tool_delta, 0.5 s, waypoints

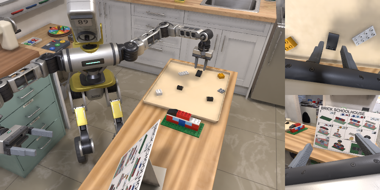R -330 605 520, 99 7 -10, -7 -33 -94, 110. L 361 758 1258, -1 100 0, -89 -1 46, 44. Base. Camera 818, 0 61 79, 100 -1 0

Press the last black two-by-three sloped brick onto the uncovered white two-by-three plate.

R500500500501500499500 L498500510500500500500 B499500500
